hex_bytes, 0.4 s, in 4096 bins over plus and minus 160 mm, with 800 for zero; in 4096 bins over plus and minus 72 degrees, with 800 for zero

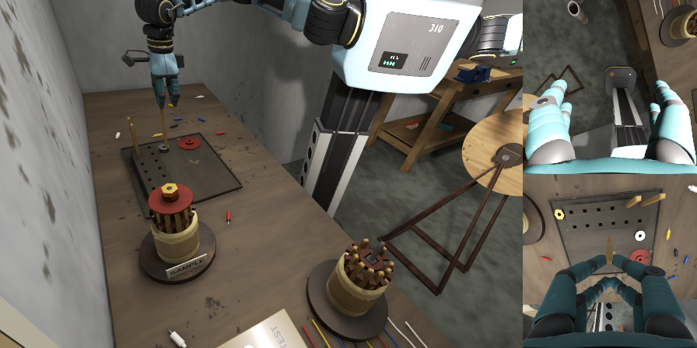R -230 325 681, -1 100 0, -48 -1 88, 4, tips 19 -11 130, 19 10 130, -19 5 130, -19 -5 131. L 588 131 443, 0 100 0, -100 0 -7, 112, tips 19 66 131, 19 -66 131, -19 -66 131, -19 66 131. Base. Camera 1390, 7 63 77, 99 -11 0

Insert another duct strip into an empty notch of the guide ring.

5F33C57277FF7FB85DFFF8008008008008008008008008008008008008008047FF800800800000800800800800800800800800800800800800800800800
